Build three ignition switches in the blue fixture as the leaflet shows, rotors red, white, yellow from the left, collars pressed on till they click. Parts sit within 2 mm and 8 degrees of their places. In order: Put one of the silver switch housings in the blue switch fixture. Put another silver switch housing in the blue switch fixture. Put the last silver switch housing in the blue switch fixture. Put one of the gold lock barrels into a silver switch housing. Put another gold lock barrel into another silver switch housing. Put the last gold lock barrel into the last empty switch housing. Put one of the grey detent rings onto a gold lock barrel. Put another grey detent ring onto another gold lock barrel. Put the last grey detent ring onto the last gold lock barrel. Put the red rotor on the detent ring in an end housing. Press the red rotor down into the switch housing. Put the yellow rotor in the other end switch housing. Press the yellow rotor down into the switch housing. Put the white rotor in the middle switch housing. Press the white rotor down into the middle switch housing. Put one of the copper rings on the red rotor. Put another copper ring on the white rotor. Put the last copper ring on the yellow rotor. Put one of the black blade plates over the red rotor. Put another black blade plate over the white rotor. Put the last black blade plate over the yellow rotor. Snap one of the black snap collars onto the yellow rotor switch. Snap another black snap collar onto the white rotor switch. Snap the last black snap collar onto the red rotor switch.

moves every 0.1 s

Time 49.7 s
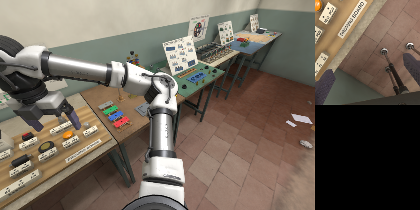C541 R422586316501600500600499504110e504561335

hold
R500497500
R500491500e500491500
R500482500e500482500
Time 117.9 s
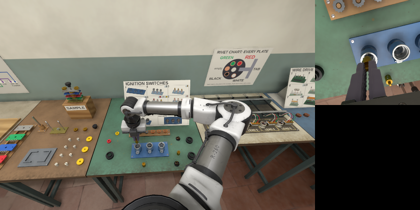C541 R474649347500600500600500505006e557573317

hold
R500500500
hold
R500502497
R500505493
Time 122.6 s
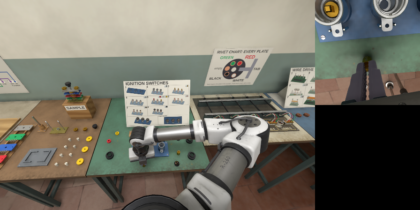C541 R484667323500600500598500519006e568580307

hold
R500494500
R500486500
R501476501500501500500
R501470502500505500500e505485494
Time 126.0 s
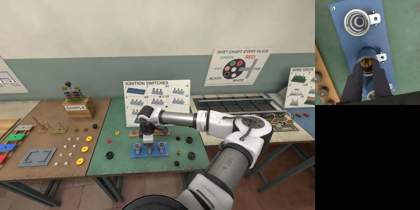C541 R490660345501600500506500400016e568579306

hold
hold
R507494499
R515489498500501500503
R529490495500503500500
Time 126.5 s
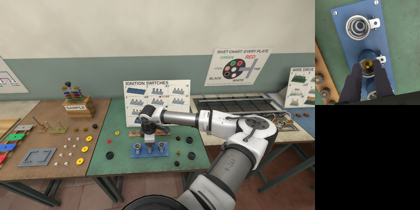C541 R493658345501600500505500400019e570577304

R541496493500504500500
R550500492500504500500
R553500492500504500500
R554500492500505500500e523496455
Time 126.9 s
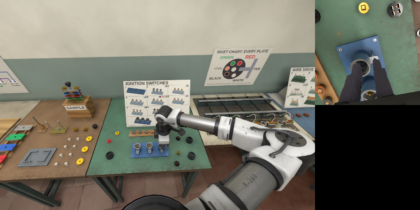C541 R511657342500600500500500400019e580575288

R553500491500505500500e519498456
R544500493
R532500495500502500500
R517500498
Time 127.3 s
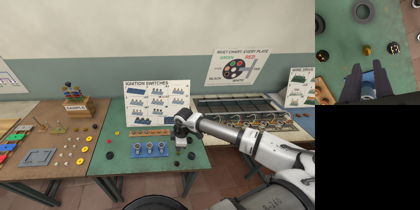C541 R529657339500600500495500400019e586574273

hold
R500500500
hold
hold
hold
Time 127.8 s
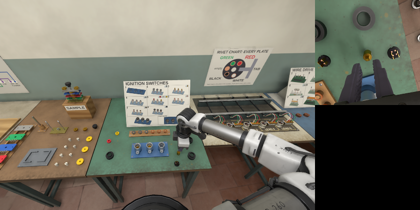C541 R530657339500600500494500400019e587574272

R500510500500504500500
R499520500500508500500
R499524500500507500500
R500520501500504500500
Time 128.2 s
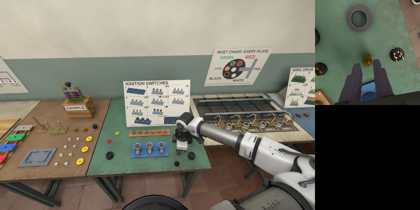C541 R530663339500600500487500401019e587577273

R501512500
R500506500
hold
hold
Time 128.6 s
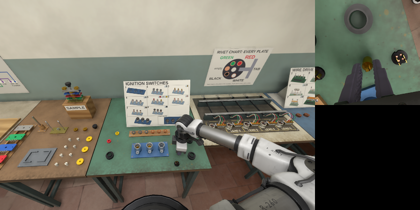C541 R530667339500600500485500401019e587579274

hold
R500500500500500500481
hold
hold
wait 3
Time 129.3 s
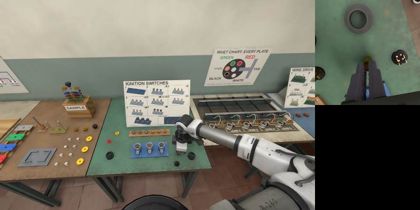C541 R530667339500600500485500401006e587579274

hold
hold
R500494500
R500486500500499500500
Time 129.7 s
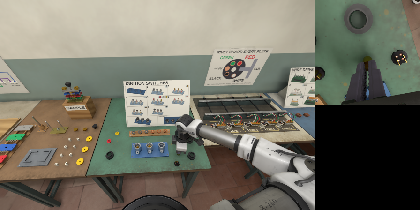C541 R530666339500600500485500401006e587579274

R499475500500497500500
R497468501500494500500
R491467503500482500500
R485472505499469500500e496487509
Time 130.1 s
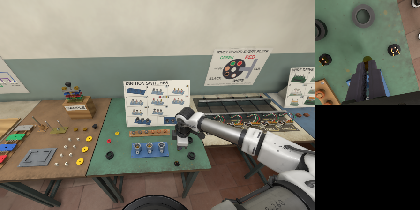C541 R529655340500600500497500400006e586572273

R481483507499460500500e494495516
R480492508500456500500
R479498509500455500500
R479499509500454500500
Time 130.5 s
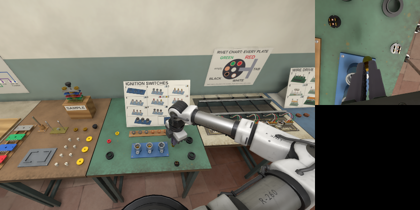C541 R521650343500600500553500415006e584570280

R479499508500454500500
R478498508500454500500
R478498508500454500500
R479498508500456500500
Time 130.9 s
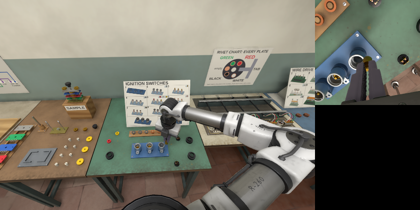C541 R513650345500600500590500457006e580571289

R483499506501463500500
R488499505501472500500
R493500503500484500500
hold
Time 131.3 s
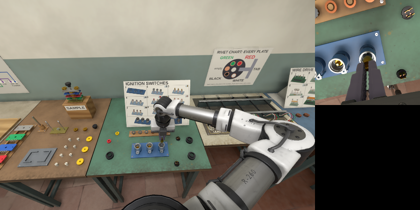C541 R507649348500600500600500504006e577571294

R500500500
hold
hold
hold
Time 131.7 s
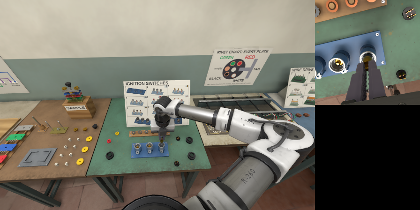C541 R507649348500600500600500505006e577571294

R499507496
R499514492
R500520493
R500521497
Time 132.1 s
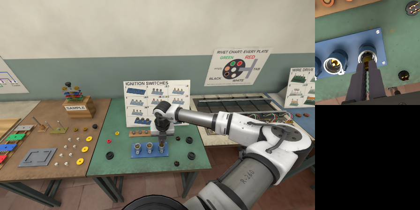C541 R507655346500600500600500505006e577573293

R500518500
R500514501e498510503
R500508500e500508501
R500505500500500500510
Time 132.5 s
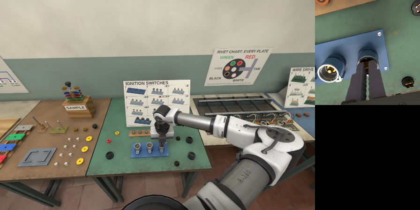C541 R506660346500600500600500505006e577577294

hold
hold
hold
hold
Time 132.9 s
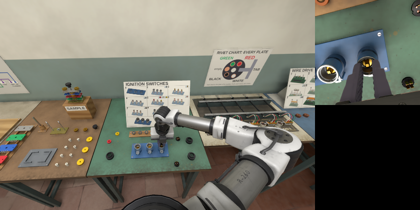C541 R507661346500600500600500505016e577578294

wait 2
R494494503
R487489507500500500515
R475490515
R466496522e476506532
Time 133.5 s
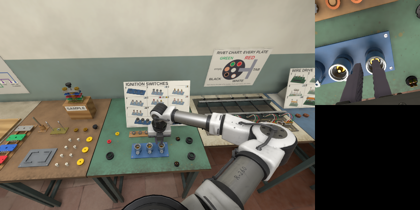C541 R502658349500600500600500505016e574577299

R458499526
R455500527
R453498528
R453500528
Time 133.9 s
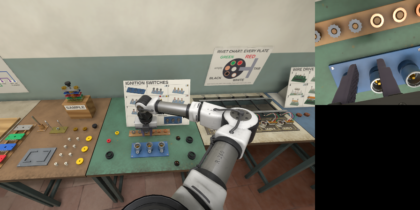C541 R487656358500600500600500505031e560578314

R453500528
R455500527
R463500522
R473500516
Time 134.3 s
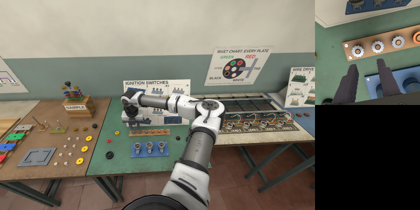C541 R467656370501600499600499505031e544580326

R486500509
hold
R500500501
hold
hold
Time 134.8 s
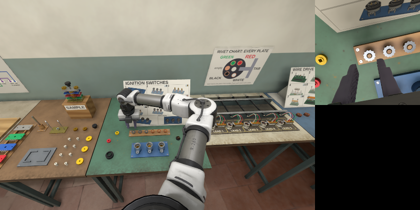C541 R463656373500600500600500505031e540580328

R502513500
R503526500
R503531500
R502525500
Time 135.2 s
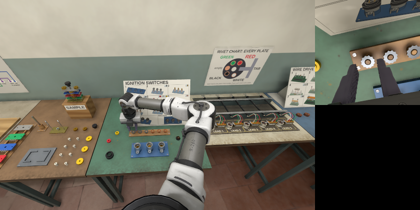C541 R464664373500600500600500505031e540584328

R501514500
R500506500
hold
hold
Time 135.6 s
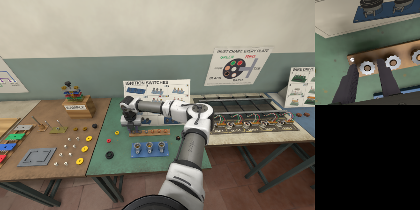C541 R464668373500600500600500506031e539586328

R500500500500500500486
hold
hold
hold
hold
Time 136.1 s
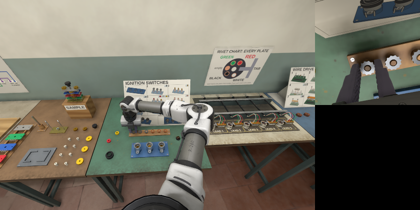C541 R464668373500600500600500506023e539586328

hold
hold
R500500500500500500492
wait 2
R500495500
R501488499
R502478496
R504472490
